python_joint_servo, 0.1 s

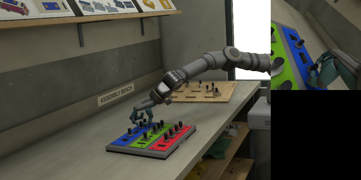R joints -37 69 44 44 -83 45 61, 503 528 34, 16 10 -98, 87 45 19, 10, tips 15 22 90, 15 53 92, 5 37 53. Torso joints 442. Base. Camera -131 1539 433, 52 -83 -21, -85 -51 -10
arm.servo_j([-0.653, 1.198, 0.774, 0.771, -1.445, 0.793, 1.066])
arm.gripper.move(0.010)
arm.move_thumb(0.015, 0.022, 0.090)
arm.move_index(0.015, 0.053, 0.092)
arm.move_middle(0.005, 0.037, 0.053)
torso.move(0.442)
base.move(0.000, 0.000, 0.000)

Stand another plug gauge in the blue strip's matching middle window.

arm.gripper.move(0.014)
arm.move_thumb(0.014, 0.022, 0.090)
arm.move_index(0.014, 0.058, 0.091)
arm.move_middle(0.005, 0.037, 0.059)
